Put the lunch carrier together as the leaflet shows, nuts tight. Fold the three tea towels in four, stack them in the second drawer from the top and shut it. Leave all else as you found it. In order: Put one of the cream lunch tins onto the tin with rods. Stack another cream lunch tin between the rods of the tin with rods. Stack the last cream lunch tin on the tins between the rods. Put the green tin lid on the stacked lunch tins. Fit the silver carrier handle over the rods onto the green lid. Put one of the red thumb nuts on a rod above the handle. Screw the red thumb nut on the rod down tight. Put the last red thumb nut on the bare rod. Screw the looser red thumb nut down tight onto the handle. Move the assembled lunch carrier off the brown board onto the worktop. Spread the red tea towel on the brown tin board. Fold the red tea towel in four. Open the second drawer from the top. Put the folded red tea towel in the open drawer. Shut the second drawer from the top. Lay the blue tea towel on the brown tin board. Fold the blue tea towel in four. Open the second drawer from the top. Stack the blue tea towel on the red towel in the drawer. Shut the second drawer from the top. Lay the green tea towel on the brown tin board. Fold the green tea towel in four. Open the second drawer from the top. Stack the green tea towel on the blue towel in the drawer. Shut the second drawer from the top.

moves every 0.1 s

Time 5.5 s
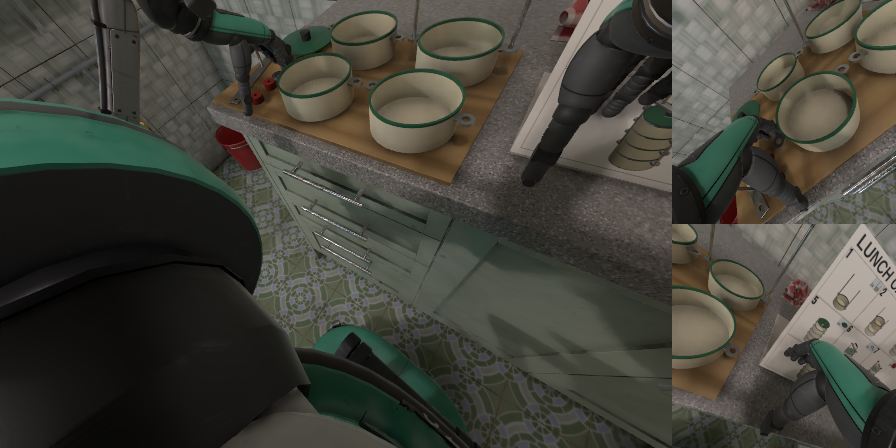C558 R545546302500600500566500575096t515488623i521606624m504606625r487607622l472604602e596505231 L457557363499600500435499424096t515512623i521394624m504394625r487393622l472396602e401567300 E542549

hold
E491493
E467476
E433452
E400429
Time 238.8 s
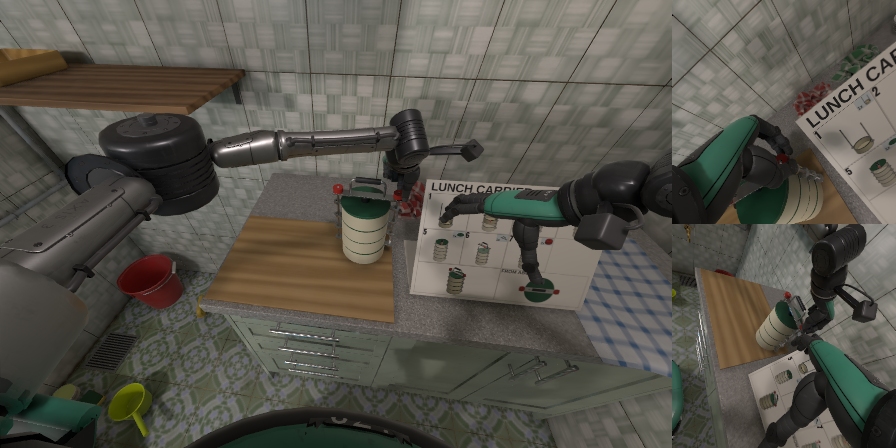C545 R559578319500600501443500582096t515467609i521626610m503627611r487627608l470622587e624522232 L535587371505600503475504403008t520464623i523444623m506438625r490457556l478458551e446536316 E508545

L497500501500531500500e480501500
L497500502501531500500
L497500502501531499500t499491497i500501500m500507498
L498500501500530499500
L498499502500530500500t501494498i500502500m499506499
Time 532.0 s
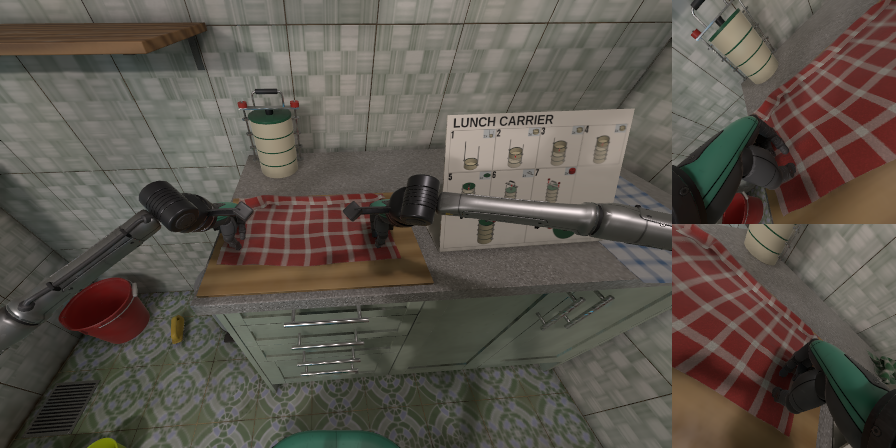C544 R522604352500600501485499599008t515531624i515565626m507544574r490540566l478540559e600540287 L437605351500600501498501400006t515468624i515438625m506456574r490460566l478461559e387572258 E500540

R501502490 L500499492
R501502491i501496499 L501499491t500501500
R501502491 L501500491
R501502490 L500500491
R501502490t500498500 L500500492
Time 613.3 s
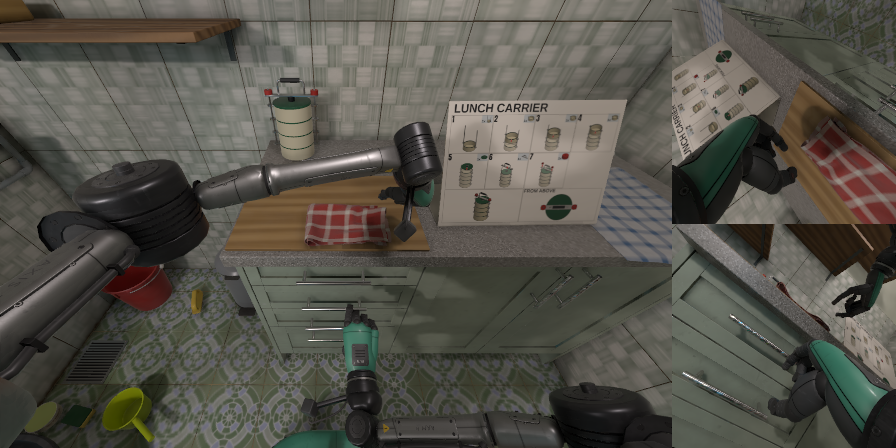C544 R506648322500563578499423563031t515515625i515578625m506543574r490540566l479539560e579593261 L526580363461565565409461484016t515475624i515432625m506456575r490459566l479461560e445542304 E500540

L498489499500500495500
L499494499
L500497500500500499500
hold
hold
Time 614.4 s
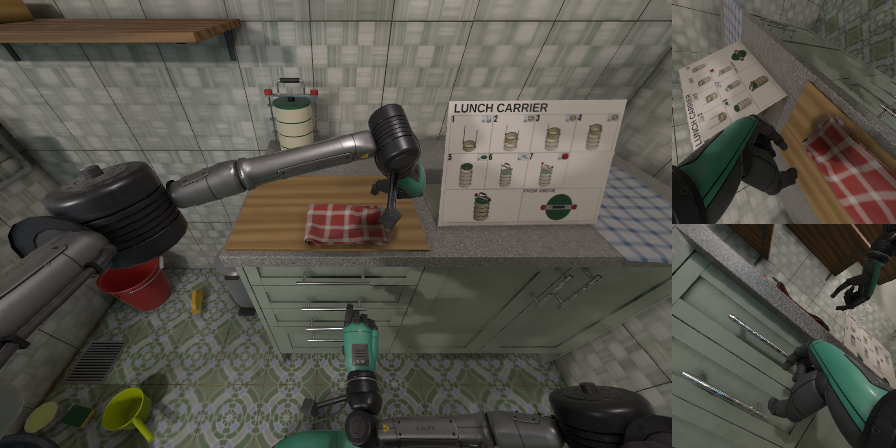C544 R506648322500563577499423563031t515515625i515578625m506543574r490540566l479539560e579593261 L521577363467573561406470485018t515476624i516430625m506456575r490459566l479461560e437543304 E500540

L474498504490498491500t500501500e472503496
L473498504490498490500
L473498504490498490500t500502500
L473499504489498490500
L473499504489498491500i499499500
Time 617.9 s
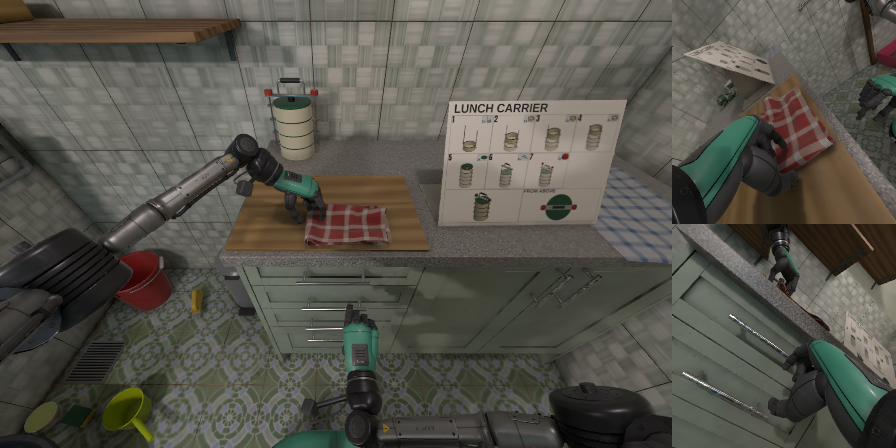C544 R506648322500563577499423563031t515515625i515578625m506543574r490540566l479539560e579593261 L479603369514599501401514493024t515480624i515426625m506456575r490459566l479461560e416560294 E500540

L500500499
Lt500499501i500502500
Lt501496500i501505499m500501499l500500499
Lt500499500i500503500l500499500
Lt500497500i500503500
Lt501490498i501509498m500500498r500500499l500500499
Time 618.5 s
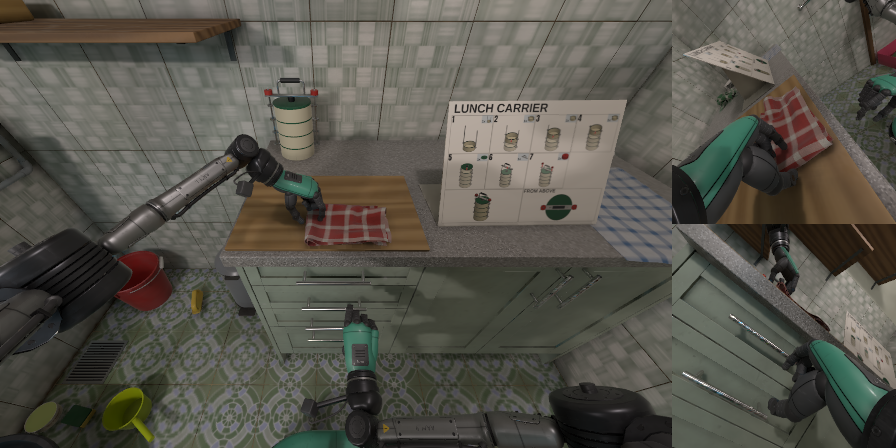C544 R506648322500563577499423563031t515515625i515578625m506543574r490540566l479539560e579593261 L479603369514599501401514493019t515478624i515430625m506457574r490459566l479461559e416560294 E500540

Lt500498500i500502500m500500501r500501500l501500500
Lt501492498i501508498m500500499r500500498l501500498
Lt499502501i499497501m500500502r500500501l500500501
Lt500498500i500502500m500499500
Lt500491498i500508498m500499498r500500499l500500499
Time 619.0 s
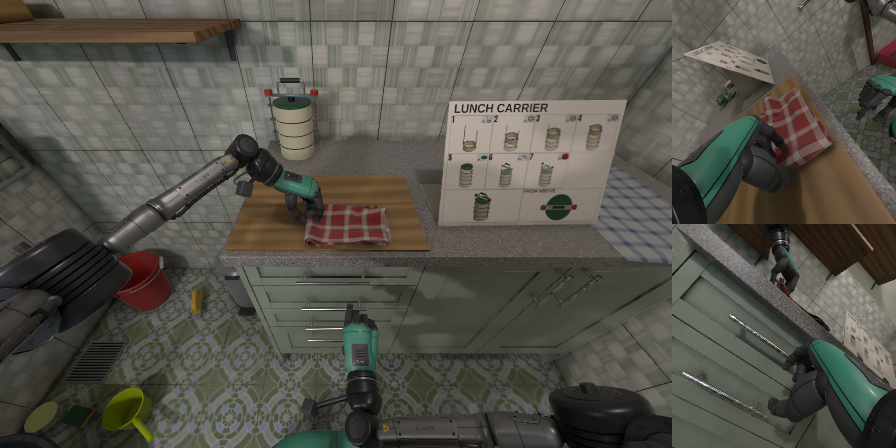C544 R506648322500563577499423563031t515515625i515578625m506543574r490540566l479539560e579593261 L479603369514599501401514493011t515472624i516434625m507457574r490460566l478461559e416560294 E500540

Lt500499500i500501500m499500500r500500501l501500500
Lt500494499i500506499m500500499r500500499l501500499
Lt499504501i499496501m500500502r500500501l500500501
Lt500496499i500504499m500500499r500500499l500500499
Lt501489497i502510497m500500497r500500497l500500497
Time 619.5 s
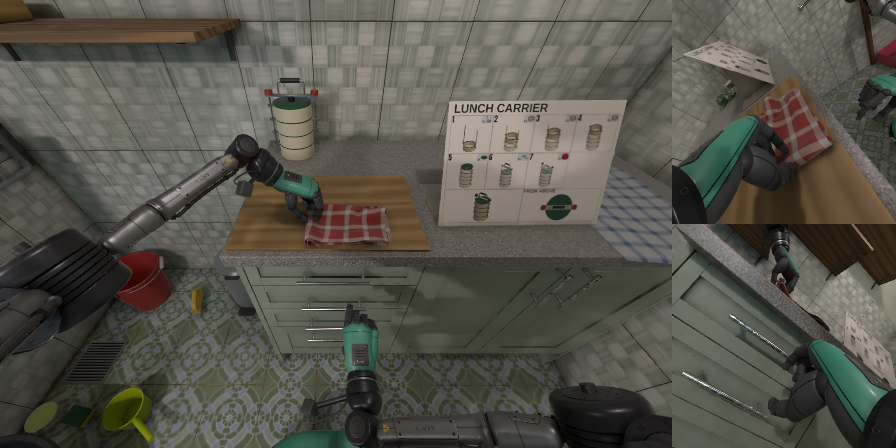C544 R506648322500563577499423563031t515515625i515578625m506543574r490540566l479539560e579593261 L479603369514599501401514493003t515467623i516440624m506456573r490460565l479461559e416560294 E500540

Lt502481493i503518493
Lm500500497r500500497
Lt501490497i501509497m500500497r500500497l501499498
Lm500500497l501499498
Lt502489496i502510496m500500497r500500497l501499498
Lt501487495i502512495m500500497r500499497l500500498
Lt499504503i499495503m500500507r500500506l500501505
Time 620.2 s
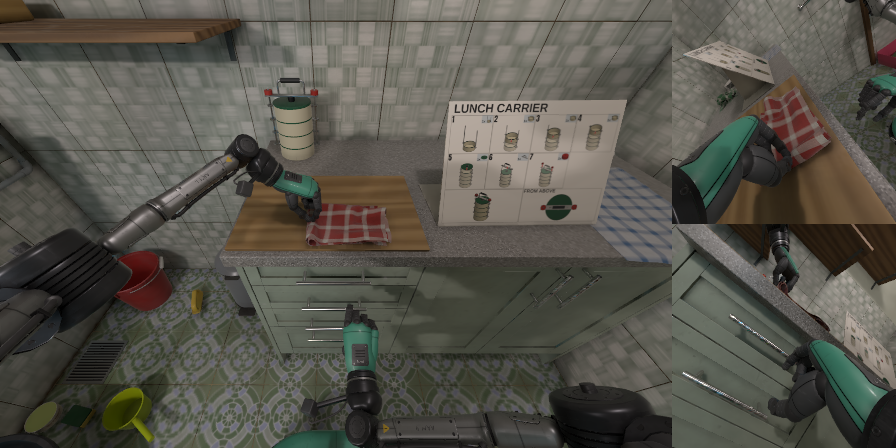C544 R506648322500563577499423563031t515515625i515578625m506543574r490540566l479539560e579593261 L479603369514599501401514493000t516458621i517448622m507456566r490460559l479460554e416560294 E500540

hold
Lt500502503i499497503
Lt500498501i500501501l500500502
Lt500496500i500504500
Lt500495500i501506499
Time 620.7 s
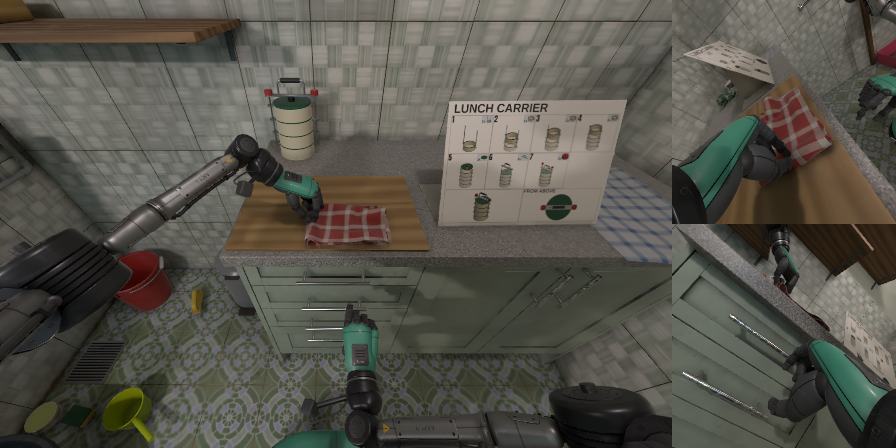C544 R506648322500563577499423563031t515515625i515578625m506543574r490540566l479539560e579593261 L479603369514599501401514493000t515459624i516445626m507456574r490460566l479461559e416560294 E500540

Lt500495500
Li501505499
Lt501494499i501505499
Li501506499
hold
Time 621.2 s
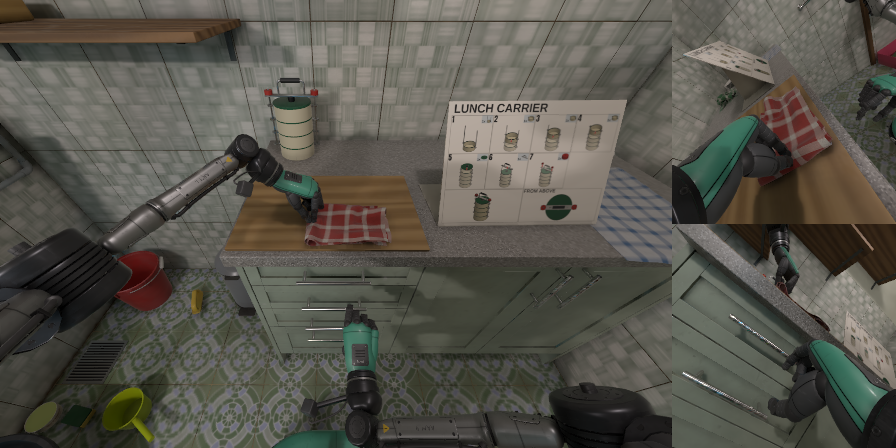C544 R506648322500563577499423563031t515515625i515578625m506543574r490540566l479539560e579593261 L479603369514599501401514493000t515457625i517447626m507456574r490460566l479461559e416560294 E500540

hold
Lt501486495i502514495m500500498r500500498l500500498
Lt503477490i504522490m500500497r500500497l501500497
Lt503474489i504524489m500500497
Lm500500497r500500497l501499497
Lm500500497r500500497
Lm500500497l500500498
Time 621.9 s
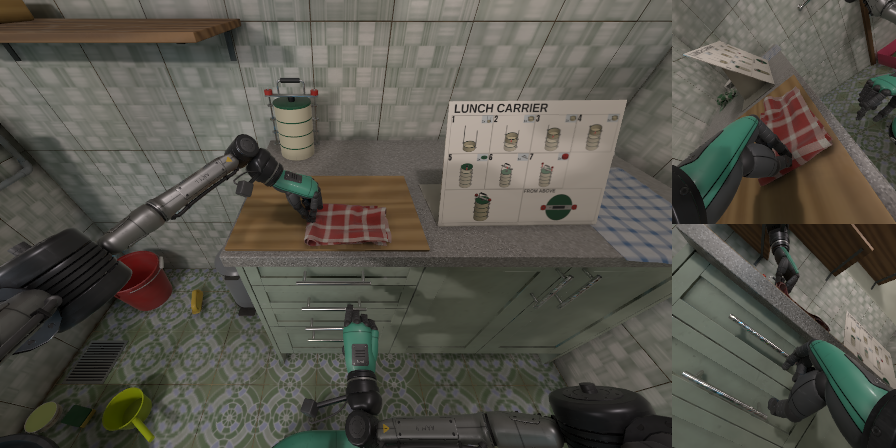C544 R506648322500563577499423563031t515515625i515578625m506543574r490540566l479539560e579593261 L479603369514599501401514493000t513457625i517449626m507456569r490460561l479460555e416560294 E500540

Lm500500497r500500497l500500498
Lm500500497l500500498
Lm500500497r500499497l500499498
Lm500500497l500499498
Lm500500497r500499498
Lm500499498
Lr499499499l500499499
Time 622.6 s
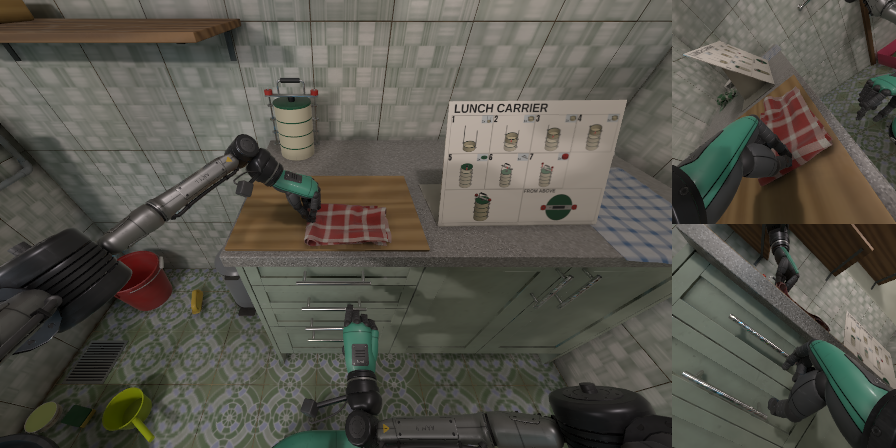C544 R506648322500563577499423563031t515515625i515578625m506543574r490540566l479539560e579593261 L479603369514599501401514493000t513457625i517449626m507455563r490458557l478459551e416560294 E500540

hold
Lr500499499
Lr500499499
hold
L500498500
L501496500r500499500
L501492500
L501489499
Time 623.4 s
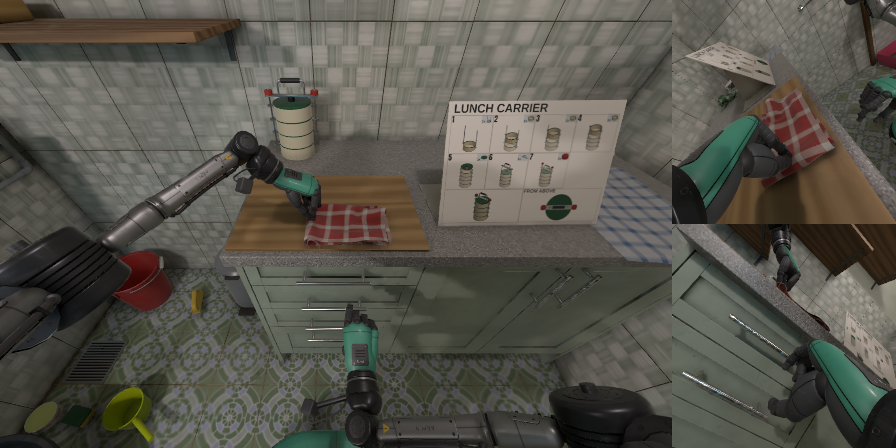C544 R506648322500563577499423563031t515515625i515578625m506543574r490540566l479539560e579593261 L479600369514599501401514493000t513457625i517449626m507455563r490457556l478458551e416559294 E500540

L502485499
L502482500
L502481500
L502482499t503491496i501510496m500500501r500501501l501501501
L502484499m500501503r500501502l501501502
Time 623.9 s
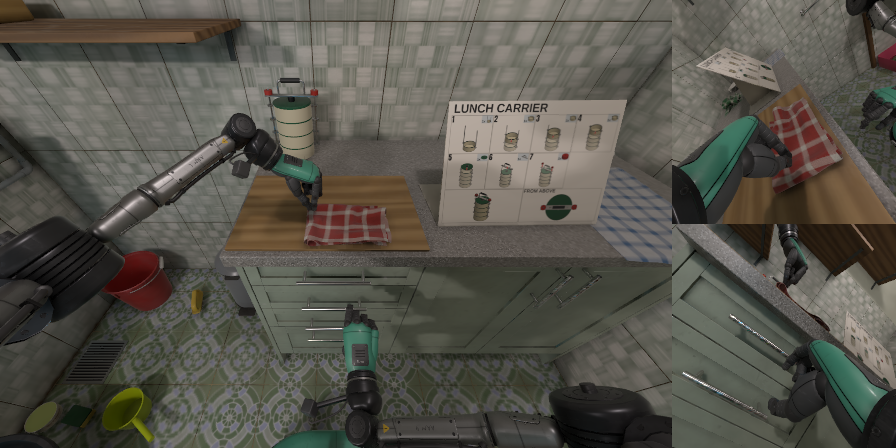C544 R506648322500563577499423563031t515515625i515578625m506543574r490540566l479539560e579593261 L480591369514599501401514493000t513458625i517448626m507455563r490457557l478459551e415556295 E500540

L502486500t502494497i501507498m500500501r499500500l501500500
L501491500t502494497i502505498m500500499l500499499
L501495500t501496498i501504499m500499500r499500500l500500501
Lm500500502r500501502
Lm500501503r501501503l501501503
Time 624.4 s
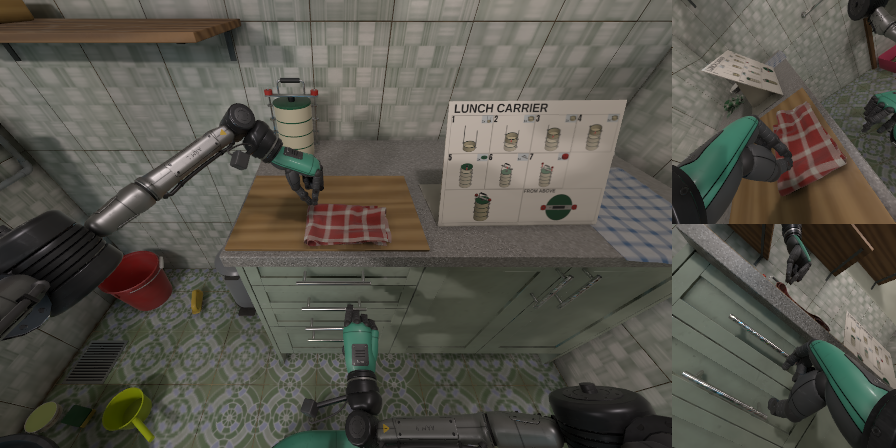C544 R506648322500563577499423563031t515515625i515578625m506543574r490540566l479539560e579593261 L481588369514599501401514493000t514459624i517448626m507455565r490458558l478459553e415554296 E500540

Lm500501503
Li501503499
Lr500500501
Lt501502499i500496500m500500502r500501502l500500501
L500501500500500501500t501513500i499484502m500500505l500500502
L499503500t501520500i499482501m500500506r500500502
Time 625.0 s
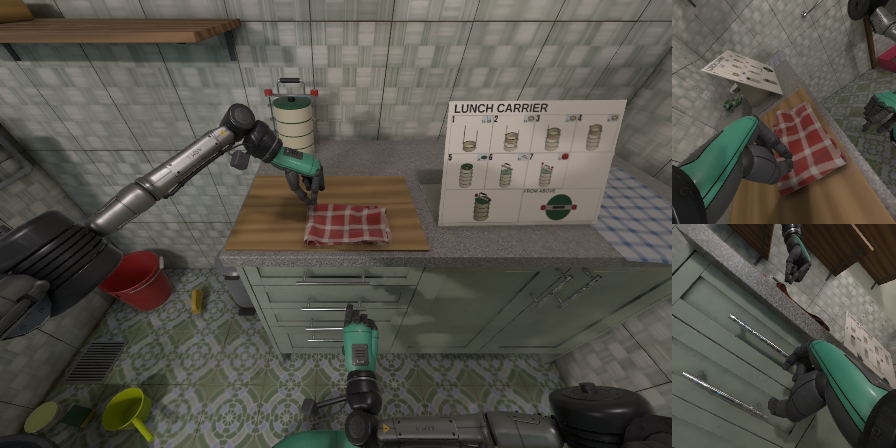C544 R506648322500563577499423563031t515515625i515578625m506543574r490540566l479539560e579593261 L481588369514599501401514493000t514461624i518449625m507456569r490459561l479459555e415554296 E500540

L499505500500500501500t500518500i497477501r500500502
L498507500500500501500i498483499l500500502
L498508500500500502500t500503500i499492499r500500502
L498508500i500499499r499500502
L499508500500500501500i500502499l500501501
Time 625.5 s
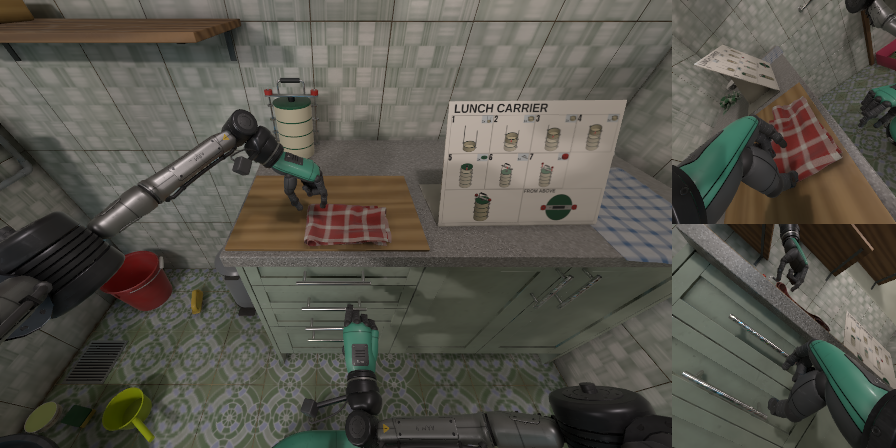C544 R506648322500563577499423563031t515515625i515578625m506543574r490540566l479539560e579593261 L480592369511599501401511493024t515480624i516426626m507456574r490459564l478459558e415555296 E500540

L499508500500500501500r500500502
L499508500500500502500r500501501
L499508500t500499500i499501499r500501501l501501501
L498508500500500502500
L498508500i500501500
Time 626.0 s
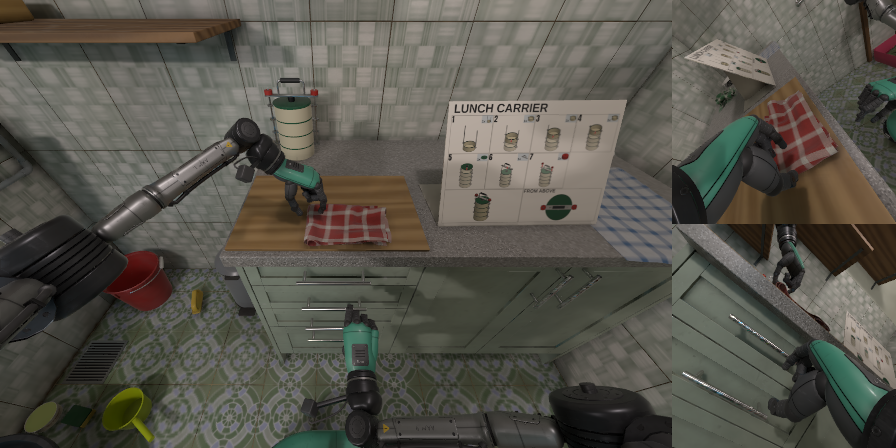C544 R506648322500563577499423563031t515515625i515578625m506543574r490540566l479539560e579593261 L479596369508600501401508493022t515479624i515428625m507456574r490460566l479461559e416556296 E500540

L499507500500500502500
L499507500
L499507500
L499507499
L500507499
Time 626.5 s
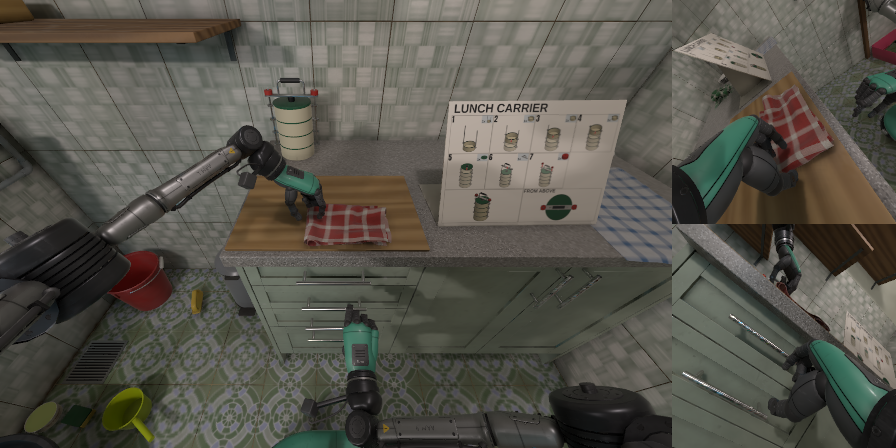C544 R506648322500563577499423563031t515515625i515578625m506543574r490540566l479539560e579593261 L478601369507600501400507493022t515479624i515428626m507456574r490460566l479461559e416557295 E500540

L500507500
L500507500
L500506500
L500505500
L500503500
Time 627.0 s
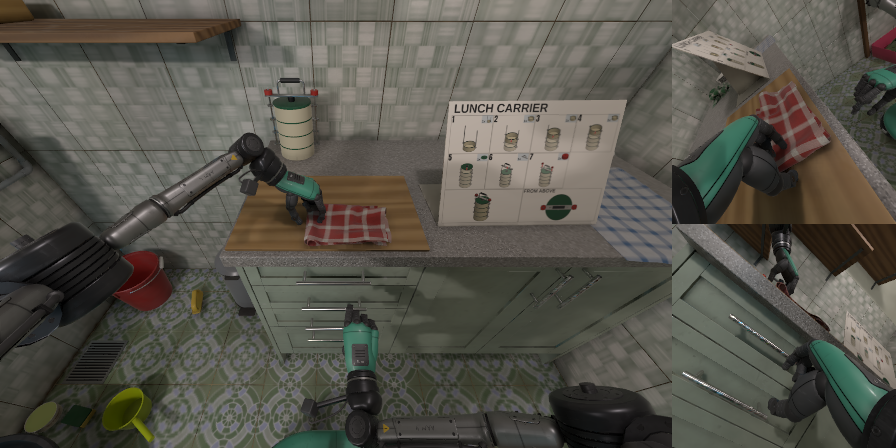C544 R506648322500563577499423563031t515515625i515578625m506543574r490540566l479539560e579593261 L478604369507600501400507493022t515479624i515428626m507456574r490460566l479461559e417558295 E500540

L500502500
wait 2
Lt501499500i500503500
Lt501493499i501508499m500500499r500500499l500500499
L501501500t501487498i501513497m500500497r500500497l500500498
Lt502479495i502519494l501500497
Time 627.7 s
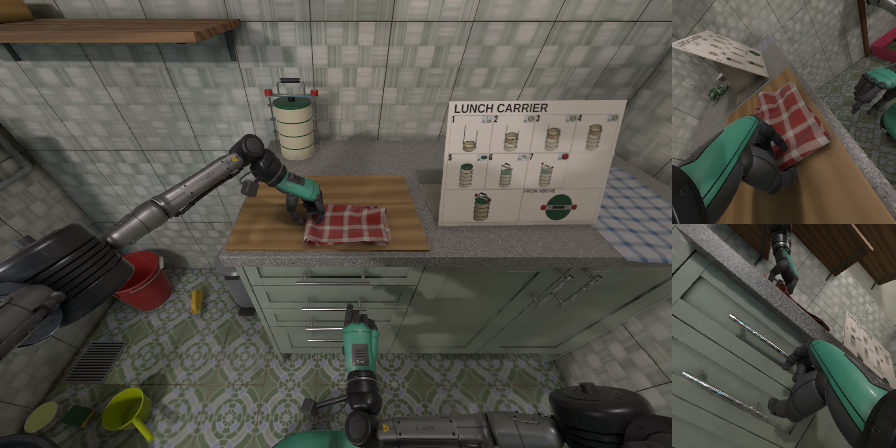C544 R506648322500563577499423563031t515515625i515578625m506543574r490540566l479539560e579593261 L478605369506600501400506493013t515474624i516434625m507456573r490460565l479461558e417559295 E500540

Lt501482495i502517494m500500497r500500497
L499500500t499508502i498491502m500500502r500500502l500500502
Lt499509503i498491504m500500503
Lt500502501i499497502m500500502r500499501l500500501
Lt501491498i501509498m500500497r500500497l501499498
